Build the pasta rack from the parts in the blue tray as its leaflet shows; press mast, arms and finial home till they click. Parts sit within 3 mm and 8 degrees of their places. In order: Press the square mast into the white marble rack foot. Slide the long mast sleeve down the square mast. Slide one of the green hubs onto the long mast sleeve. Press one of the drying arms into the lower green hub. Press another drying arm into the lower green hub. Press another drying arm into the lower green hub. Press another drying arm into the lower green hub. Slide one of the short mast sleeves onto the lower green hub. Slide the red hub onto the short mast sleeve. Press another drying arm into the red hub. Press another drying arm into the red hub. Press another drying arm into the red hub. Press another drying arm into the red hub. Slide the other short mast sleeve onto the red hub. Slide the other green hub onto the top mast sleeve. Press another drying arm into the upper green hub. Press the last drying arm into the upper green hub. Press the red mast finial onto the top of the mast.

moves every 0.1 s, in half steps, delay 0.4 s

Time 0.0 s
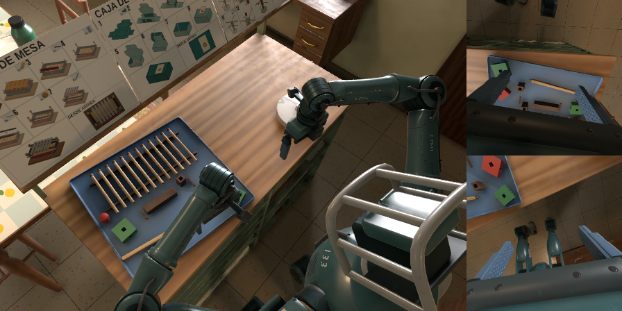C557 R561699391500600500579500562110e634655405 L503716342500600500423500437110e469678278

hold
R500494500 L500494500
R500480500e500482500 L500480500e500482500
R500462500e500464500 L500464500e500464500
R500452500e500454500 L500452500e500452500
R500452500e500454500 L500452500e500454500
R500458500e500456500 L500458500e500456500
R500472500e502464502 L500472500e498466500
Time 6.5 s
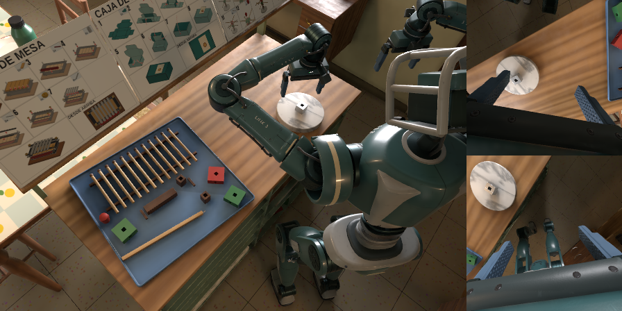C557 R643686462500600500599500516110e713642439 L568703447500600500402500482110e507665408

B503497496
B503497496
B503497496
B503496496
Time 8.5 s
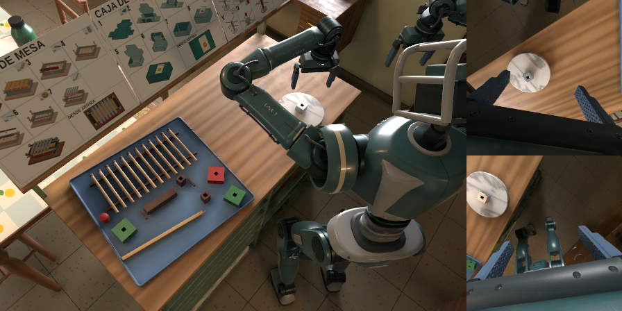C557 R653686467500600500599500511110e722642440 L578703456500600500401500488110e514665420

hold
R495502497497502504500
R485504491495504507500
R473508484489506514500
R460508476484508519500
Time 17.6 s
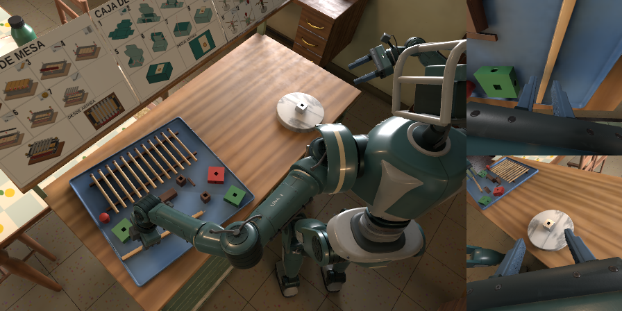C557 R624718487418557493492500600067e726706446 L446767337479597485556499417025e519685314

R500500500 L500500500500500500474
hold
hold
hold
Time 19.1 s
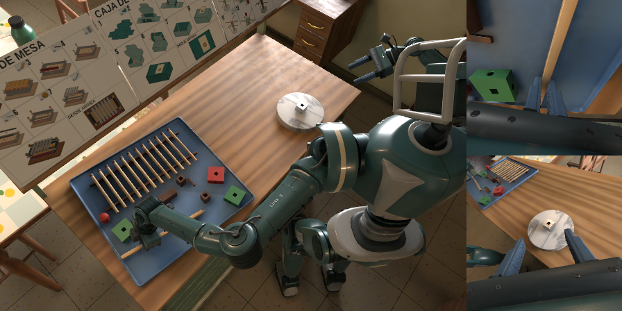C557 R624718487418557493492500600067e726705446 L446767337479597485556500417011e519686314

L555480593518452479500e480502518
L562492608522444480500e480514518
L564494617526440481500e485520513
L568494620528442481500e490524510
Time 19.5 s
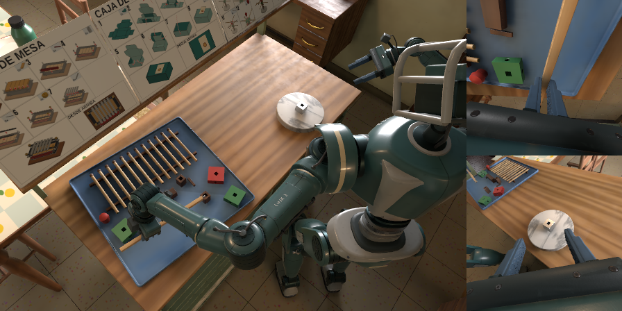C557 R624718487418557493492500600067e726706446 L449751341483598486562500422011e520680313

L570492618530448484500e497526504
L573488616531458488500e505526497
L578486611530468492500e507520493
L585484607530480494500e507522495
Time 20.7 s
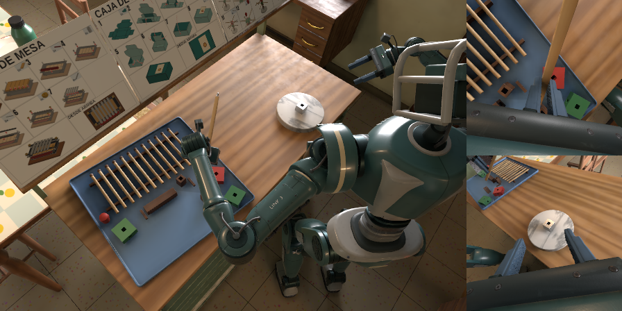C557 R624718487418557493492500600067e726706446 L492743404509593535598498480011e517690317

L612472573516542489500e451496570
L612472571515542487500e449490582
L611472569515542487500e451482592
L610474573515538485500e455480603
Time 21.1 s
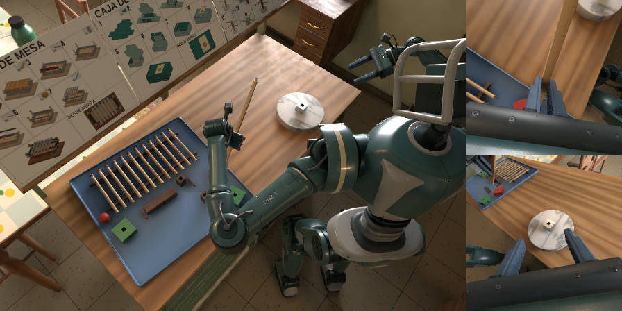C557 R624718487418557493492500600067e726706446 L515737420524587544589498455011e511692324

L609478577516530481500
L606486582519518477500
L601496587522508474500
L595504594524494470500
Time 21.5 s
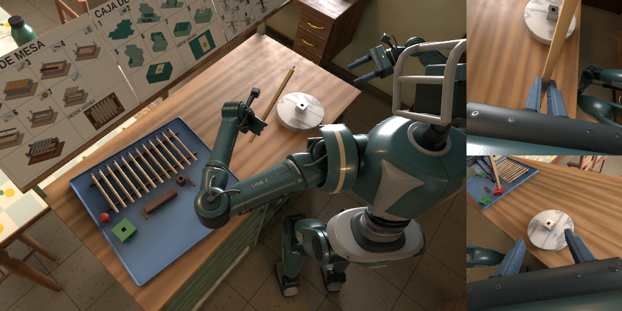C557 R624718487418557493492500600067e726706446 L541731437546578542569499428011e501690341

L585510594524484470500
L566512578522480474500
L543510560518482481500
L533510547515484485500e513478568
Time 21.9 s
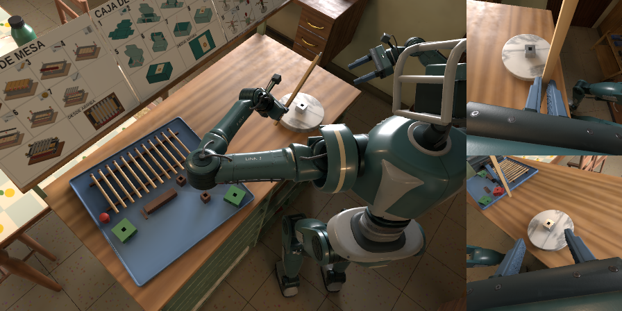C557 R624718487418557493492500600067e726706446 L563728454563565543557499418011e495683364

L530508543513486486500
L532510545515486487500
L533520551517484487500e532496586
L531532547515484487500e525538568
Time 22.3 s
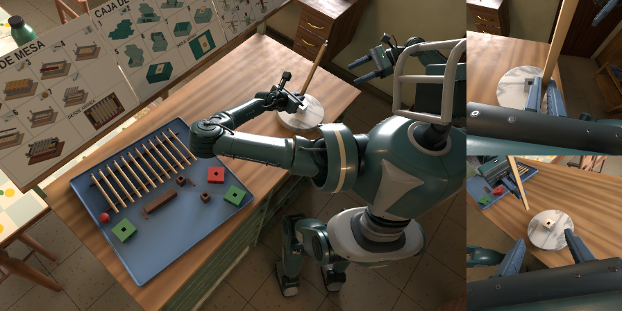C557 R624718487418557493492500600067e726706446 L577730470568545558565500424011e495680384

L520538531510490492500e515552540
L508532512505494497500e505540517
L502516502502498498500
hold
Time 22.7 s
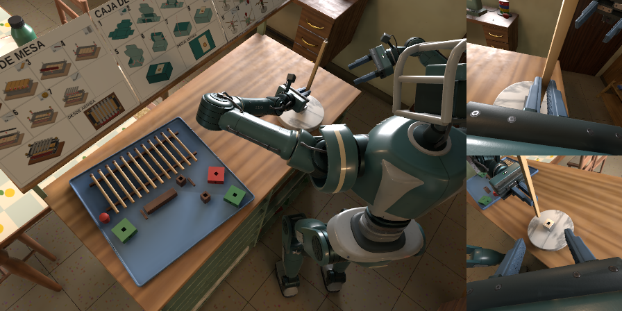C557 R625718487418557493492500600067e726706446 L585732479565532569572500431011e501674401

hold
hold
L497502504
L495504505e499510496
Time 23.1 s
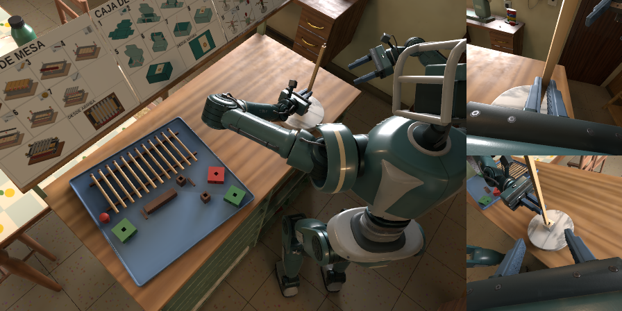C557 R624718487418557493492500600067e726706446 L587738483563526573576500435011e503682407

L493506507e494516489
L491506506e496514491
L495508503e500512498
L500510500e500508500
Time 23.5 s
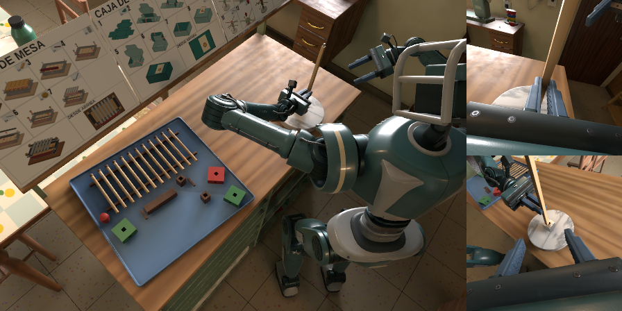C557 R624718487418557493492500600067e726706446 L587739484563526573576500435011e503682407

L500510500e504510503
L500510500
L500514500
L500518500
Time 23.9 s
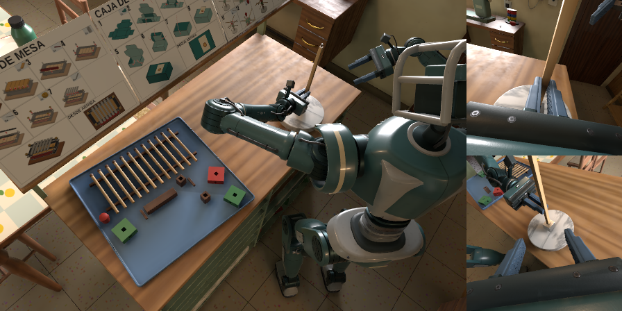C557 R624718487418557493492500600067e726706446 L586740485563526573576500435011e503685405

L500502502500500500500
L502492502500500500500
L500488500
hold
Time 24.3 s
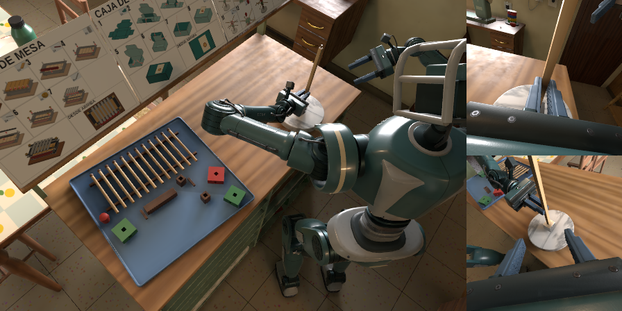C557 R624718486418557493492500600067e726706446 L586741485563525574576501435011e503686405

hold
hold
L500508500
L500516500
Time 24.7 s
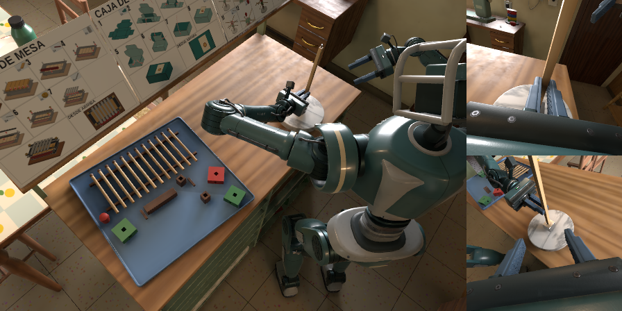C557 R624718487418557493492500600067e726706446 L586741485563526573576501435011e503686405

L500514498
L500502500
L500488500
L500480500
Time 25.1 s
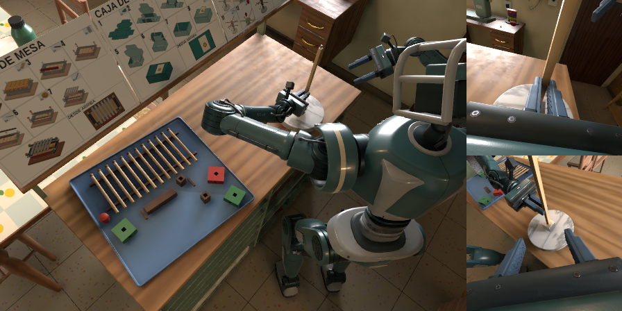C557 R624718487418557493492500600067e726706446 L586742485563526573576501435011e503686405

L500484500
hold
hold
L500500500
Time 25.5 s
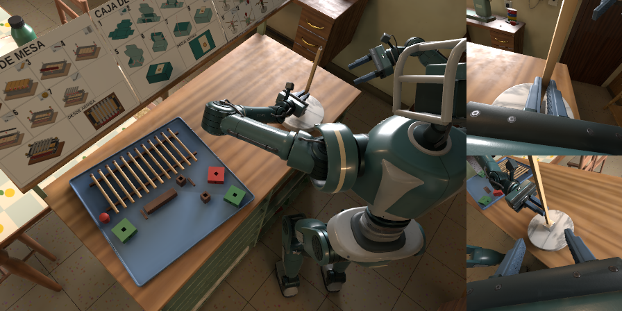C557 R624718487418557493492500600067e726706446 L586742485563526573576501435011e503687405

hold
L500496500
L500494500500498502500
hold
L502498500500500500500
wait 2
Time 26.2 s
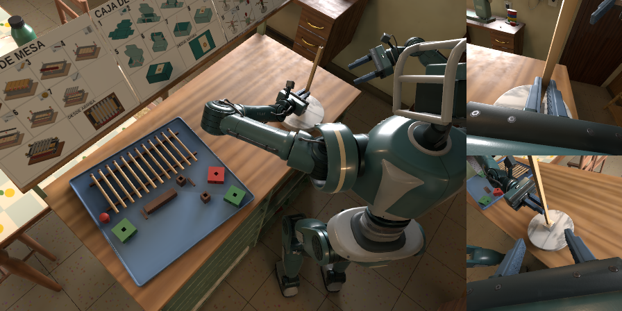C557 R624718487418557493492500600067e726706446 L586740485563526573576501435011e502686405

L500504498
L500508498
hold
hold
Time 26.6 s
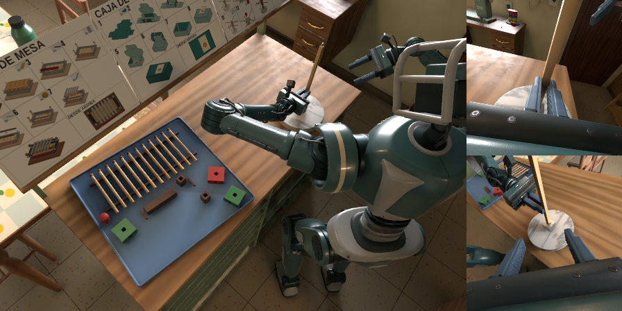C557 R624718487418557493492500600067e726706446 L586739485562526574576501435011e502685405

hold
L500502500
L500504500
L500508500
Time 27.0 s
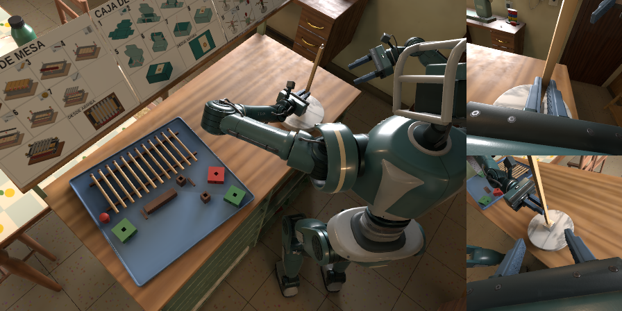C557 R624718487418557493492500600067e726706446 L586740485562526574576501435011e503686405

L500508498500502500500
L500506500
L500506500
L500506500
L500506500
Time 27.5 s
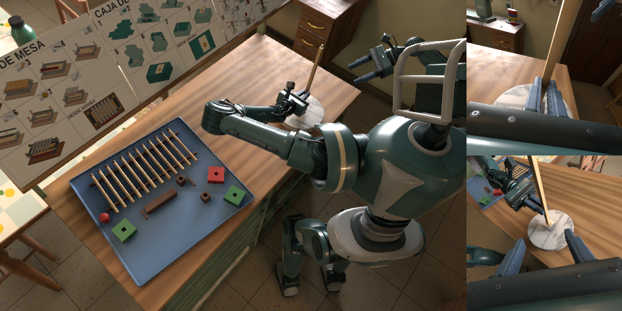C557 R624718487418557493492500600067e726706446 L586741485562526574576501435011e503686405

L500508500
L500508500
L500508500
L500506500
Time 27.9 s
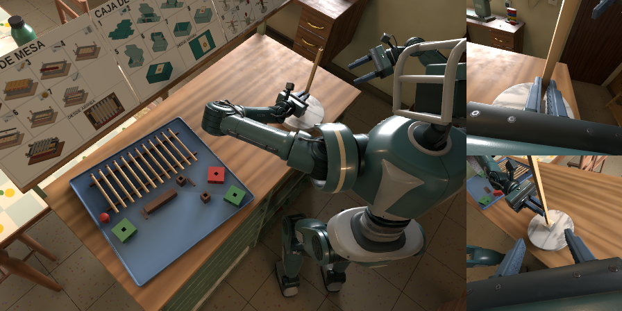C557 R624718487418557493492500600067e726706446 L586743485563526573576501435011e503687405

L500506500
L500506500
L500508500
L500508498
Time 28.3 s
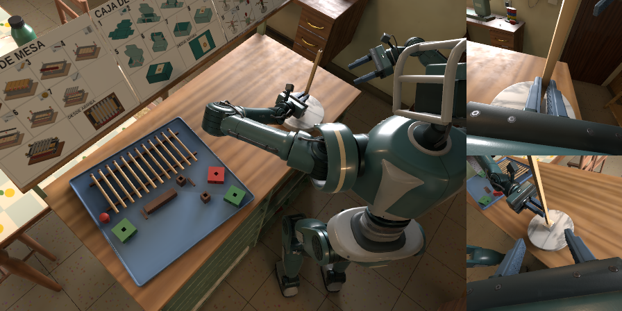C557 R624718487418557493492500600067e726706446 L586744485563526573576501435011e503688406

L500506500
L500506500
L500506500
L500506500
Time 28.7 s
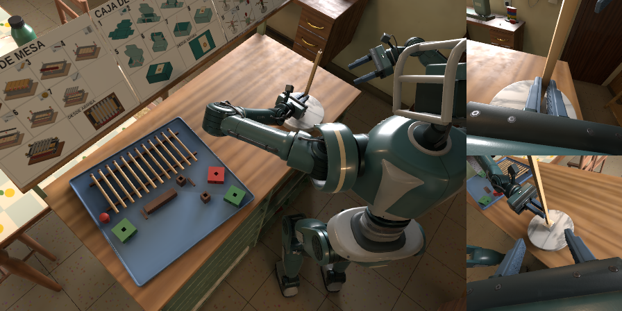C557 R624718487418557493492500600067e726706446 L586746485563526573576501435011e503689406

L500508500
L500508500
L500508498
hold
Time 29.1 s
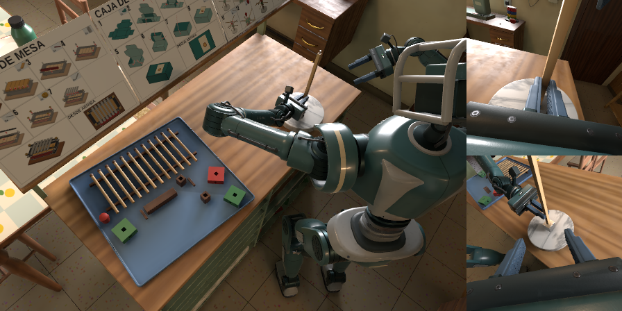C557 R624718487418557493492500600067e726706446 L586747485563526573576501435011e503690406

L500508500
hold
L500508498
hold
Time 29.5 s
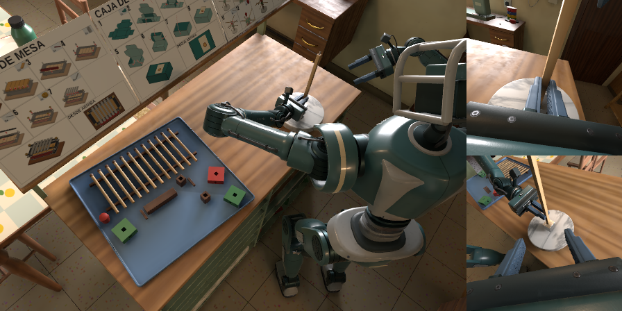C557 R624718486418557493492500600067e726706446 L586748485563525574576501435011e504691406

hold
L498508500
hold
L500508502
hold
L502508500
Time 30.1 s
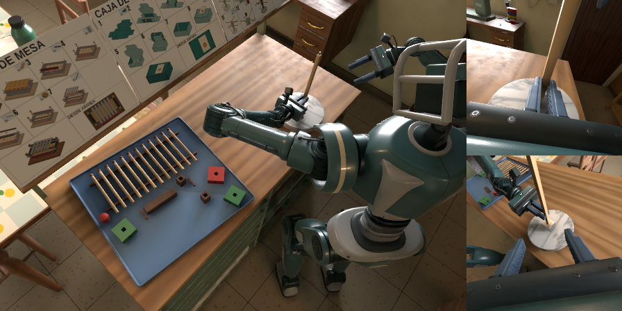C557 R624718487418557493492500600067e726706446 L586748485563525574576502435011e504691406

hold
L504506501
L504506499
L503506496
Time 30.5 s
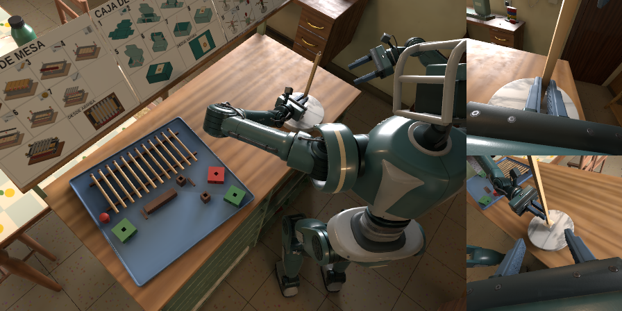C557 R624718486418557493492500600067e726706446 L586748485563525573576501435011e504691406

hold
L503508496
L501508494
hold
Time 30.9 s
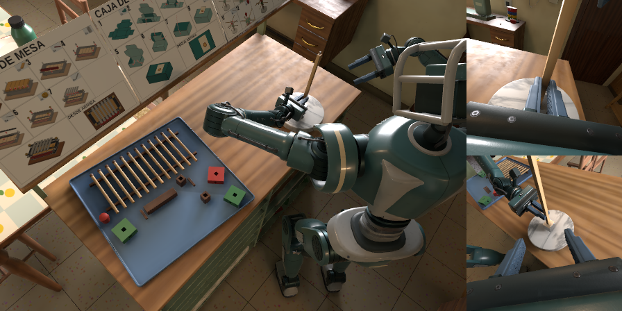C557 R624718487418557493492500600067e726706446 L586748485563525574576502435011e504691407

L499508494
L497508495
hold
L496508497
L496508501
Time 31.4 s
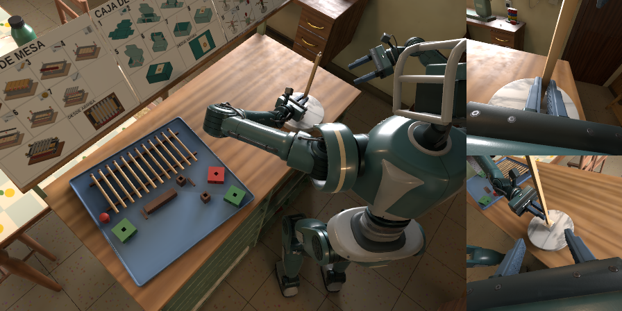C557 R624718487418557493492500600067e726706446 L586748485563524574576502435011e504691406

hold
L498510502
L497508504
L497508505
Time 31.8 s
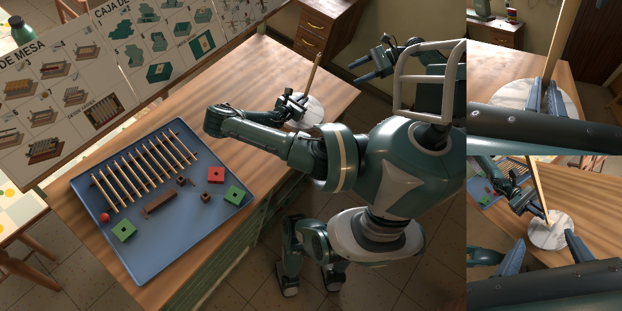C557 R624718487418557493492500600067e726706446 L586748484563524574576502435011e504691406

L499508506
L501508504
L503508505
L503506505
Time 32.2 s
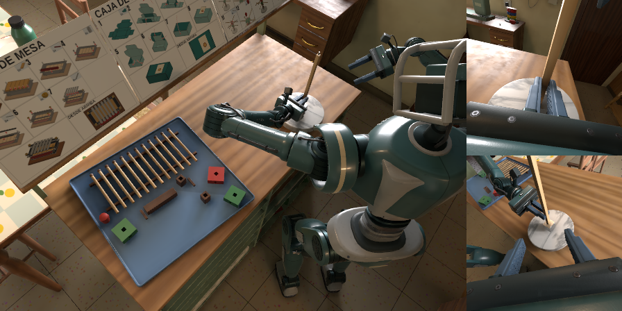C557 R624718486418557493492500600067e726706446 L586748485563525573576501435011e504691406

L505506503
L506506501
L508506502
L508506500500500500500
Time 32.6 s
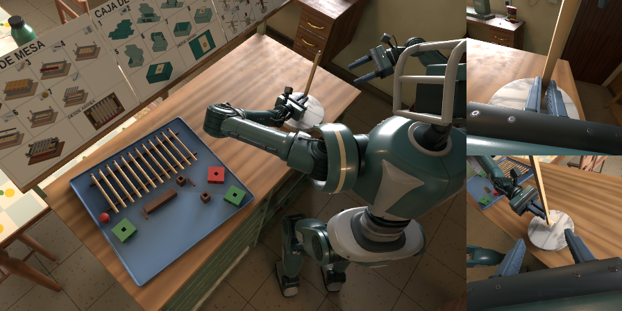C557 R624718486418557493492500600067e726706446 L586748485563525573576501435011e504691406

L509504498
L509504496
L507506493
hold
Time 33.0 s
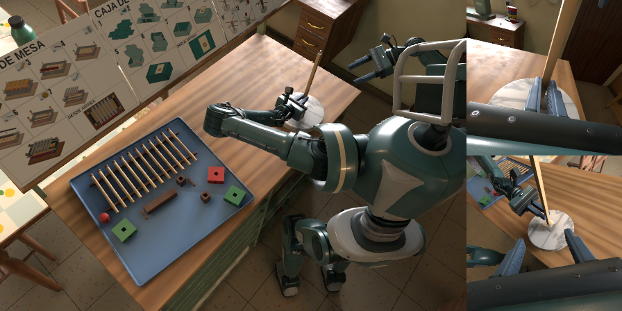C557 R624718486418557493492500600067e726706446 L586748485563526574576501435011e504691407

L506506491
L506506489
L504506489
L503508486
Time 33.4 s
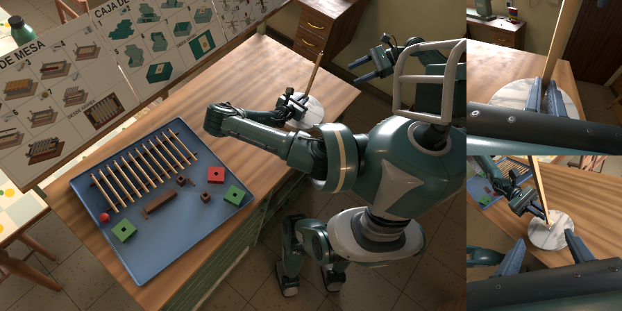C557 R624718487418557493492500600067e726706446 L586748485562525574576502436011e504691407

L501508486
L500508488
L504510493
L503510496494500501500
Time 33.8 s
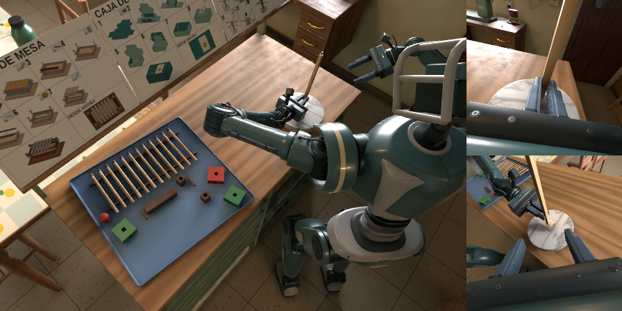C557 R624718487418557493492500600067e726706446 L586748485562524575577503436011e504691407

L503512496494498501500
L500512498494496499500
L500510498
L499510496496498501500
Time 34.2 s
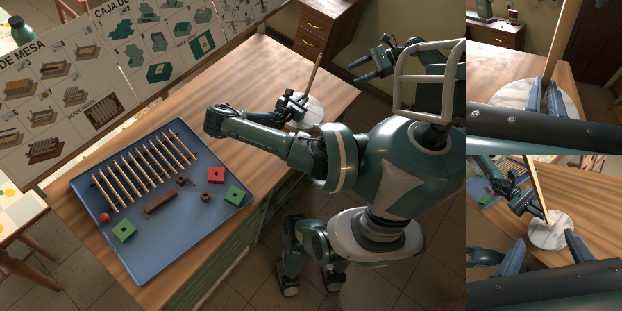C557 R624718487418557493492500600067e726706446 L586748484562524575577503436011e504691406

L497508495
L495508497
L492508498
L492510498
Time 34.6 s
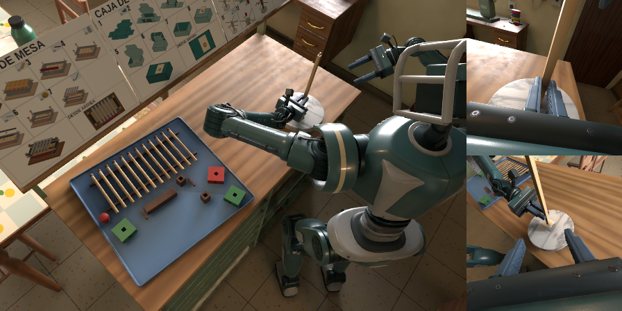C557 R624718486418557493492500600067e726706446 L586748484560524576578502437011e504691406

L490510498
L488510500
L487510504
L489510504
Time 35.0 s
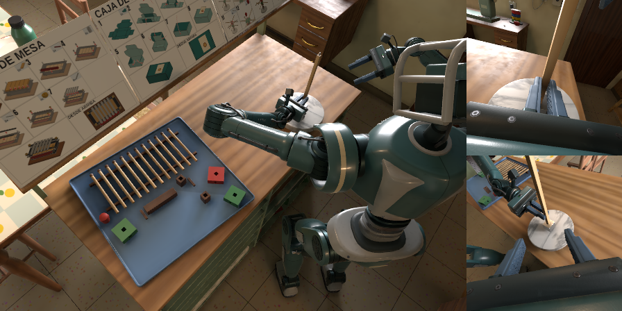C557 R625718487418557493492500600067e726706446 L586748484560524576578502438011e504691406

hold
L491510506
L490510508
L490510510
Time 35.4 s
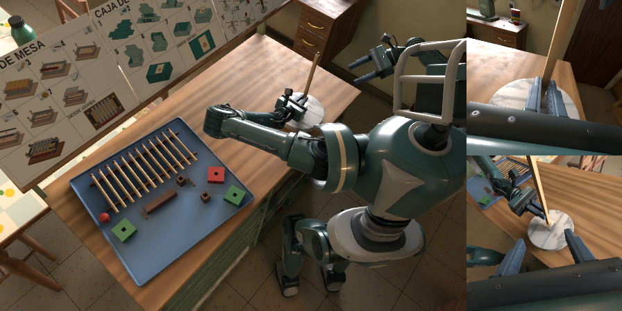C557 R625718486418557493492500600067e726706446 L585748485561524576578501437011e504692406

L492508511
L493508513
L496508511502500502500
L496508507502502502500
L497506504502504502500
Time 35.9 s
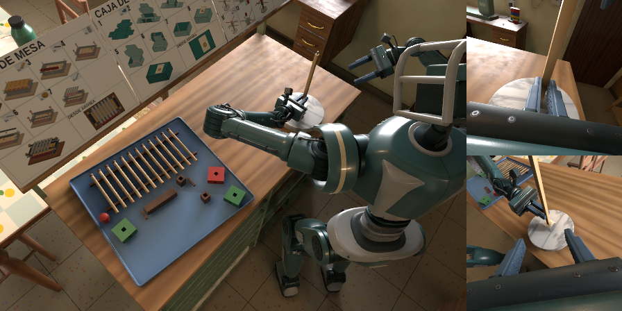C557 R625718486418557493492500600067e726706446 L585748485561525575577500437011e504691406

L498506500502506502500
L498506498500506502500
L501506496500504502500
L501506496
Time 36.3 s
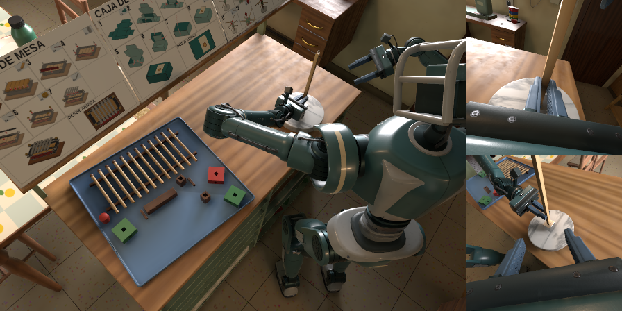C557 R624718486418557493492500600067e726706446 L586748485562525574576500436011e504692406

L501508496498502502500
hold
hold
L503508496
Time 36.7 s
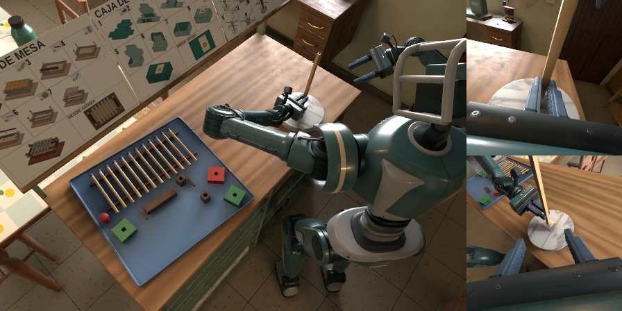C557 R624718487418557493492500600067e726706446 L586748485565525572574501433011e503692406

hold
L505510497
L505508495
L507508493
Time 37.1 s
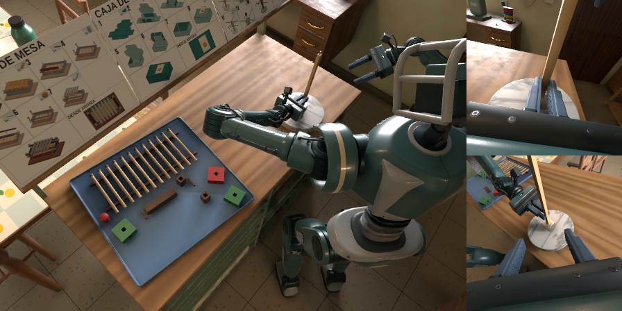C557 R624718487418557493492500600067e726706446 L586748485565525572574502432011e503692405

L510508492
hold
L511508488
L511508486496504499500
